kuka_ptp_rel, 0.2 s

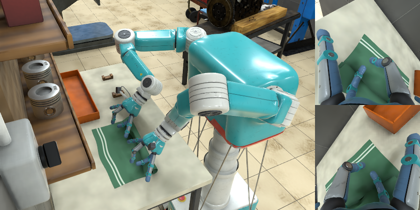R joints 85 44 -86 126 33 -87 -76, 486 -106 41, 74 3 -68, -68 -3 -74, 20, tips 0 -16 123, 96 0 108, 0 18 124, -96 0 109. L joints 121 35 -124 127 -137 66 138, 477 121 43, 73 2 -68, 68 2 73, 16, tips 0 15 123, 95 0 110, 0 -14 123, -96 0 109. Torso joints 331. Base. Camera 666 783 814, -30 -74 -60, -93 37 1

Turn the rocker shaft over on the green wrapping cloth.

R: PTP_REL {A1 2.07, A2 1.70, A3 1.71, A4 -0.67, A5 3.50, A6 0.92, A7 -2.47}
R: GRIP(24.5)
L: PTP_REL {A1 2.14, A2 0.93, A3 1.35, A4 -1.39, A5 3.44, A6 -1.65, A7 -3.24}
L: GRIP(25.2)
